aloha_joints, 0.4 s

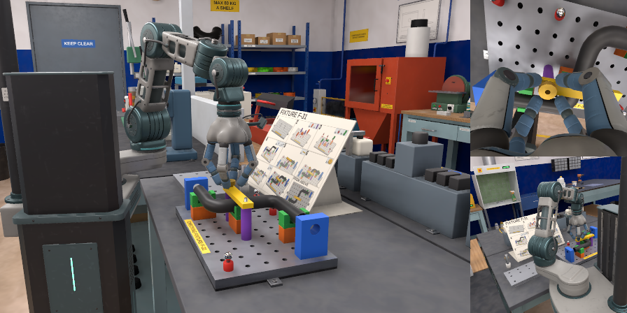R joints 56 85 15 99 1 65 59, -143 -377 134, 0 0 -100, -94 34 0, 37, tips 0 -28 158, 28 0 158, 0 28 157, -28 0 158. Torso joints 579. Base. Camera -1079 -318 401, 97 -8 -22, -8 -100 -1
[0.980, 1.477, 0.270, 1.736, 0.009, 1.135, 1.021, 0.23, 0.000, -0.028, 0.158, 0.028, 0.000, 0.158, 0.000, 0.028, 0.157, -0.028, 0.000, 0.158, 0.579, 0.000, 0.000, 0.000]

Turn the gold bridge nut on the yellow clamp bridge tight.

[1.001, 1.455, 0.262, 1.748, 0.007, 1.135, 0.104, 0.23, 0.000, -0.027, 0.157, 0.028, 0.000, 0.158, 0.000, 0.028, 0.157, -0.027, 0.000, 0.158, 0.579, 0.000, 0.000, 0.000]
